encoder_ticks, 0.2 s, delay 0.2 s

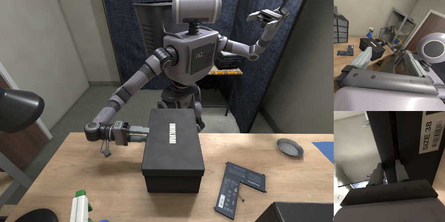R joints -26 52 54 69 -44 95 5, 309 -573 148, 69 72 -10, -7 -7 -100, 35. L joints 68 36 -17 104 -49 74 -8, 360 118 474, -15 -99 -7, -96 13 26, 94. Torso joints 413. Camera 686 -796 599, -59 53 -61, 68 73 -3
1751,2640,2659,2832,1546,3128,2103,35,2823,2462,1850,3236,1488,2895,1961,94,413

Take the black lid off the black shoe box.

1747,2644,2669,2840,1551,3127,2116,30,2823,2462,1850,3236,1488,2895,1962,94,413
